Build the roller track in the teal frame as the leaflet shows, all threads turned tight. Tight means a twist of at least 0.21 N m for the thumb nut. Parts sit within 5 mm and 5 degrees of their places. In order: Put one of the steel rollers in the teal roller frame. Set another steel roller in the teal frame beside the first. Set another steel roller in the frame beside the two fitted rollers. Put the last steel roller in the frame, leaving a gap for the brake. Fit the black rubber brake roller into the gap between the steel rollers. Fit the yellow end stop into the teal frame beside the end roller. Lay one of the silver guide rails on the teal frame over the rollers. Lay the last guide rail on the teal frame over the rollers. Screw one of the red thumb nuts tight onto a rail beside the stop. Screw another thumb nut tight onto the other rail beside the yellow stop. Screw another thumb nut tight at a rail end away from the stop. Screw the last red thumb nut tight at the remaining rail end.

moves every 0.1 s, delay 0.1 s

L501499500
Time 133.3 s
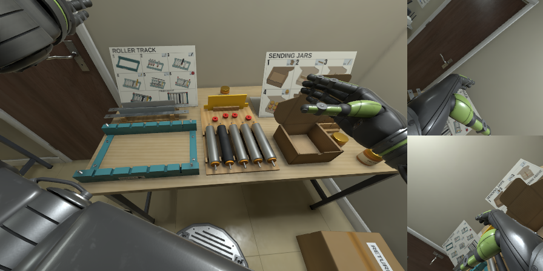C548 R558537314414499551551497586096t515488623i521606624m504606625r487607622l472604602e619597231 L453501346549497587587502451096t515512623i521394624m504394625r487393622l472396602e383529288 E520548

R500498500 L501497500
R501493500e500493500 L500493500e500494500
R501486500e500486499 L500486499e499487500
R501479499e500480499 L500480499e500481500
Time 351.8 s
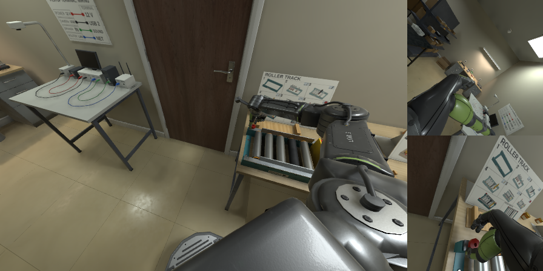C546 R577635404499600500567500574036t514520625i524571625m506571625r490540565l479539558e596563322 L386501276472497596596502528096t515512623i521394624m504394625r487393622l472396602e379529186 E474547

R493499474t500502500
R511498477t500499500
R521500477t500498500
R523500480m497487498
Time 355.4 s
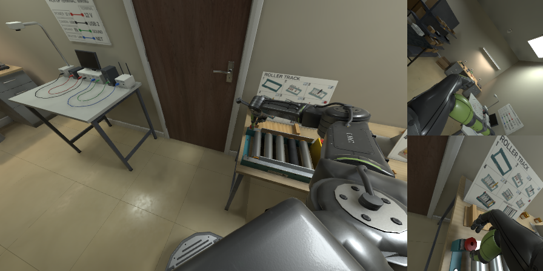C546 R577636404499600500567501574039t510516625i523570625m506571625r490541566l478539559e596564323 L386501276472497596596502528096t515512623i521394624m504394625r487393622l472396602e379529186 E474547

R492499476t504504500
R511499477t499500500
R522500477
R525501479m498487497
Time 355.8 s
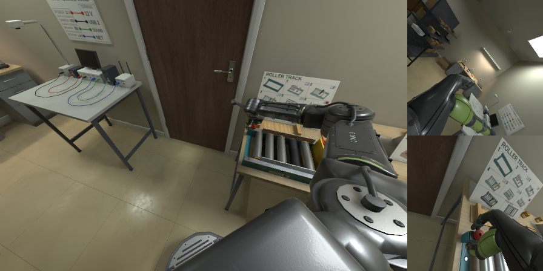C547 R575635395500600501567499574039t516524624i524573626m508582628r490541566l478539559e603561316 L386501276472497596596502528096t515512623i521394624m504394625r487393622l472396602e379529184 E474547

R527501495m498485496
R524500514i498489499m499495498
R507499524m500501501
R488500522i500499500
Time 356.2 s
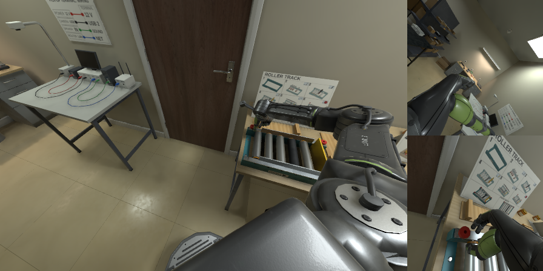C546 R585636398500600500568500574031t515523624i523570625m506568624r490541566l478539559e602562318 L386500276472496596596502528096t515512623i521394624m504394625r487393622l472396602e379529186 E474547

R480499519i500501500m501503501
R476498516t508503500
R471498501t514508501m500501500e488499510
R474499484t515513500
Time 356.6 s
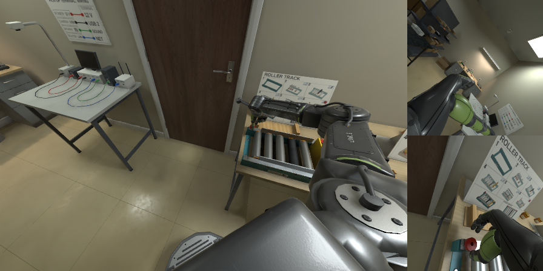C546 R577636404499600500567501574040t510516625i523570625m507571625r490541566l478539559e596563323 L386500276472497596596502528096t515512623i521394624m504394625r487393622l472396602e379529186 E474547

R492500475t504504500
R511498477t499500500
R522499477m499494498
R524500479m497487497
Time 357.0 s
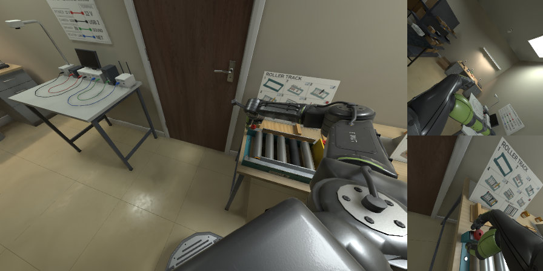C547 R575635395500600501567499574039t517524624i524573626m508582627r490541566l478539559e603561316 L386500276472497596596502528096t515512623i521394624m504394625r487393622l472396602e379529184 E474547

R526501495t499499500m498486497
R522500514i498489499m500496499
R501499518m500501501
R480500509i500499500
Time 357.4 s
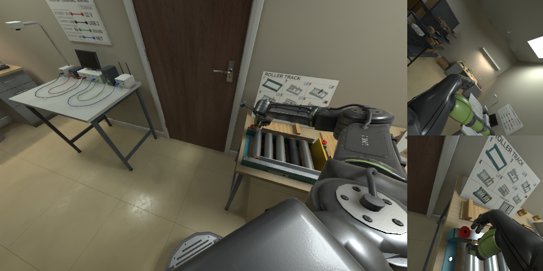C546 R584636397500600500568500574031t515523625i524570625m506568624r490541566l478539559e602562317 L386500276472496596596502528096t515512623i521394624m504394625r487393622l472396602e379529186 E474547

R481499502i500501500m500502501
R493498500
hold
hold
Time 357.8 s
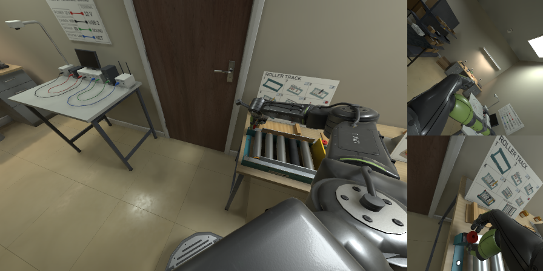C546 R579636398500600500567500574033t515523625i524570625m506570626r490541566l478539559e601562318 L386500276472497596596502528096t515512623i521394624m504394625r487393622l472396602e379529185 E474547

R506499505
R509499512
R500499516
R488499515t501508499
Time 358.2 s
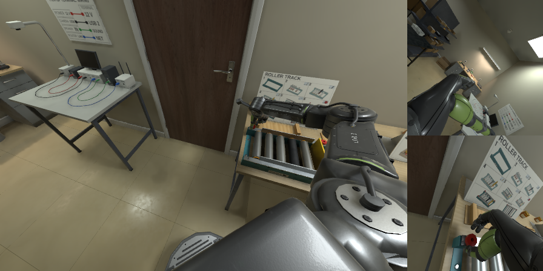C546 R580636402499600500567501574042t513514625i524570625m506571626r490541566l478539559e599563321 L386500276472497596596502528096t515512623i521394624m504394625r487393622l472396602e379529186 E474547

R479500499t502512499e490499508
R478500480t502509499
R492498474t501502500
R510498477t500499500
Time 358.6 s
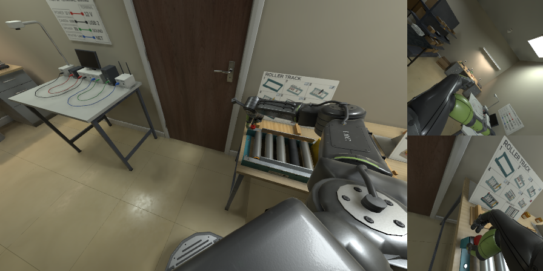C546 R572636399500600500567500574032t515525624i524570625m506574626r490541566l478539559e598562320 L386501276472497596596502528096t515512623i521394624m504394625r487393622l472396602e379529185 E474547

R521500477
R524500480t500498500m498487497
R525501496m499486496
R523501515t500499500i498488499m500496498
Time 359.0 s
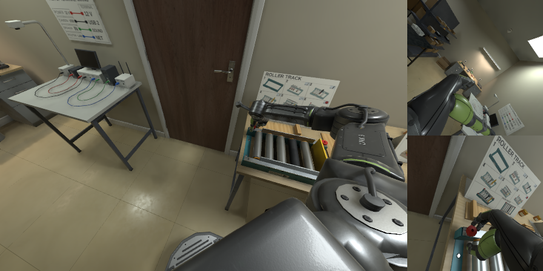C546 R580636392500600501567500574036t515523624i525577626m506571625r490541566l478539559e605561314 L386500276472497596596502528096t515512623i521394624m504394625r487393622l472396602e379529185 E474547

R507499524i499495499m500501500
R489499522i500499500m500503501
R480498519i500502500
R475498516
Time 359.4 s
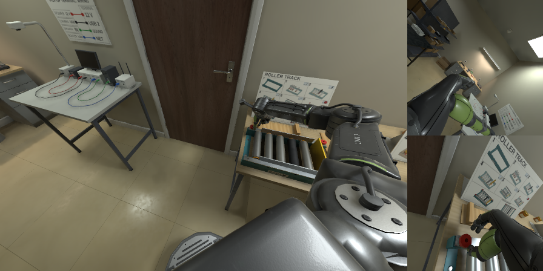C546 R582637401500600499568501574036t505518624i523569625m506570625r490541566l478539559e599563320 L386500276472497596596502528096t515512623i521394624m504394625r487393622l472396602e379529186 E474547

R471498501t514508501e488499510
R475498484t514513500
R492499475t503505500
R511499477t499500500
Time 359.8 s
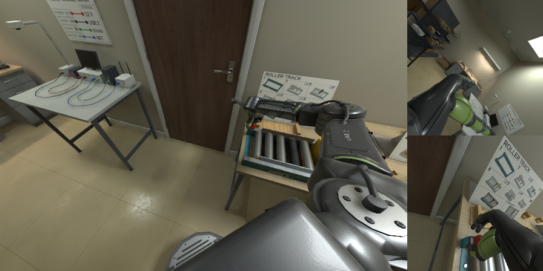C546 R572636399500600500567500574034t518524624i524571625m506574626r490541566l478539559e599562320 L386500276472497596596502528096t515512623i521394624m504394625r487393622l472396602e379529185 E474547

R521500477m499494499
R524501479m498487498
R525501495t499499500i498492499m498486497
R523500515i498488499m500495499
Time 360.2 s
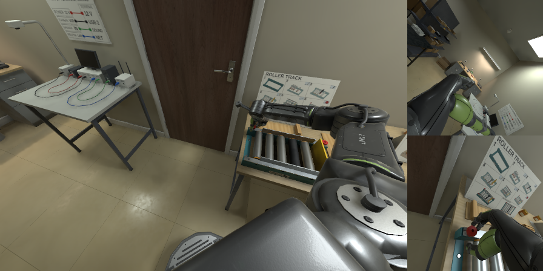C546 R580636392500600500567500574036t516523624i525578626m506571625r490541566l478539559e605561314 L386500276472497596596502528096t515512623i521394624m504394625r487393622l472396602e379529185 E474547

R508498524i499495500m500501500
R489499522i500500501
R480499519i500502500
R475499516
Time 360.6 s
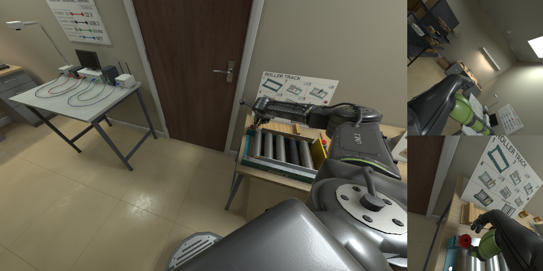C546 R582636401500600499568501574037t505518624i523570626m506570625r490541566l478539559e599563320 L386500276472497596596502528096t515512623i521394624m504394625r487393622l472396602e379529186 E474547

R471498501t514509501
R475499483t513513499e500495501
R492500475t503504499e511494492
R511498478t499500500
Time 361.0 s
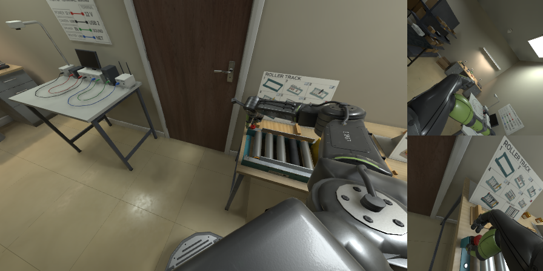C546 R572636399500600500567500574033t518524624i523571625m507574626r490541566l478539559e598562320 L386500276472497596596502528096t515512623i521394624m504394625r487393622l472396602e379529185 E474547

R522500477
R525501478m497487498
R528501494t499499500i499496500m497484497
R529501510498500499500i496489499m499487497
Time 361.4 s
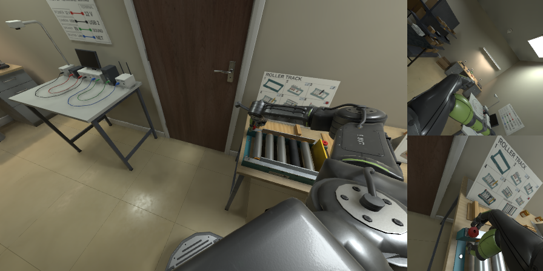C547 R579637393500600501566500575039t516523624i527580626m506574626r490541566l478539559e605561314 L387501276472497596596502528096t515512623i521394624m504394625r487393622l472396602e379530184 E474547

R504498515500493500500m500498499
R481499509500485500500i500499500m501503501
R480499503500481500500
R493498500500481499500m500503501
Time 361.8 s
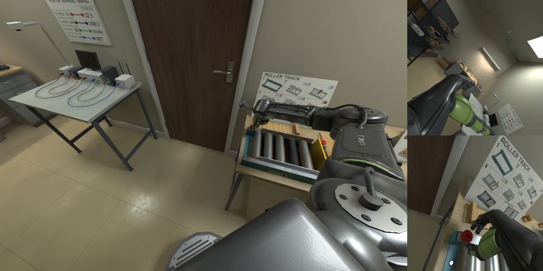C546 R579637398500600500555500584032t515523624i524570625m506569625r490541566l478539559e603562316 L386501276472497596596502528096t515512623i521394624m504394625r487393622l472396602e379529186 E474547

R501498498501481500500
R501498497501482501500
R502498498500489500500
R501499499500496500500
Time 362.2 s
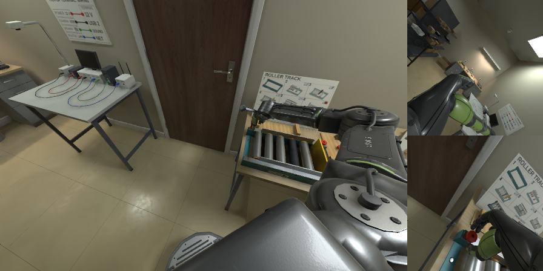C546 R579637398500600500531500595033t515523624i524570625m506571625r490541566l478539559e607561313 L386501276472497596596502528096t515512623i521394624m504394625r487393622l472396602e379530186 E474547

R499499500
hold
hold
hold
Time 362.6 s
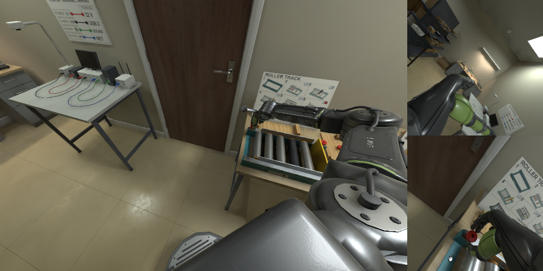C546 R579637398500600500530500595033t515523624i524570625m506571625r490541566l478539559e607561313 L386501276472497596596502528096t515512623i521394624m504394625r487393622l472396602e379529185 E474547

Rt500505500i500495500m500495500
R499499499
Ri500495500m500495500
Rt500504500i500499500m500495500
Rt500499500i500499500m500499500
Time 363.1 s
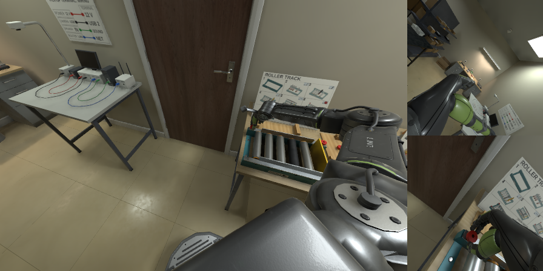C546 R579637398500600500530500595025t515526624i524567626m506566626r490541566l478539559e607561313 L386501276472497596596502528096t515512623i521394624m504394625r487393622l472396602e379529185 E474547

Rt501510497i499494498m500495498r500500499l500500499
Rt502519494i498489497m500492496r500500497l501500497
Rt502520494i498489497m500491496
Rm500491496r500500497l501501497
Ri499489497r500500497l501501497
hold
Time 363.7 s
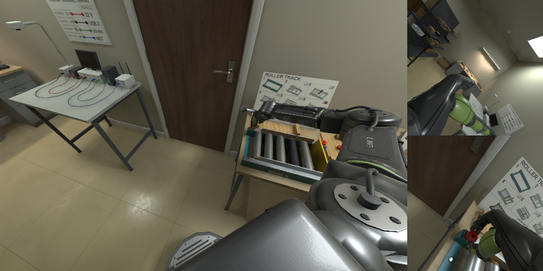C546 R579637398500600500530500595022t515528624i524566625m506565625r490540563l479539556e607561313 L386501276472497596596502528096t515512623i521394624m504394625r487393622l472396602e379529185 E474547

Rr500500497l500500498
R499498499500501500500l500500498
R499498499500507500500r500501497
R499498499500515500500
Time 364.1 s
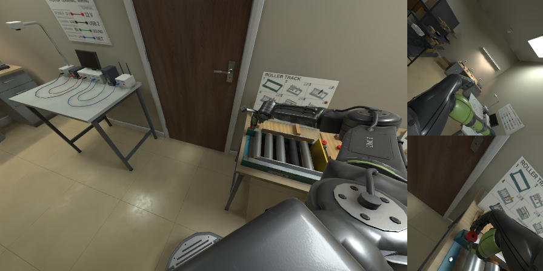C546 R579637398500600500534500594022t514528624i524565625m506565625r490541559l479540553e606561313 L386501276472497596596502528096t515512623i521394624m504394625r487393622l472396602e379529185 E474547

R499498499500518500500t504520494i498489497m499491497r500501498l500501499
R500498499500519500500t506523493i498488497m499488496r500501498e490500510
R500498499500519499500t508525491i497487496m499487495l500501499
R500498499500519499500t509527491m499486494r500501499l500501499
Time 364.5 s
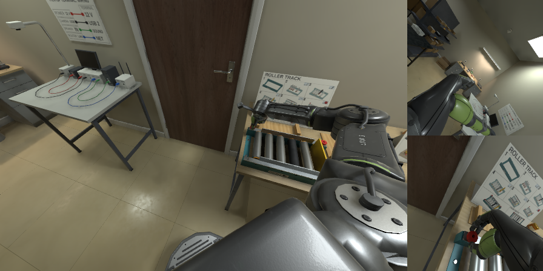C546 R578637398500600500558500581021t511529624i525564625m506565625r490542557l478541552e603562317 L386501276472497596596502528096t515512623i521394624m504394625r487393622l472396602e379529185 E474547

R501498499500519500500t509527490
R501498498500518500500m500486494r499501499
R501498498500512500500
Rt512526491m500485494
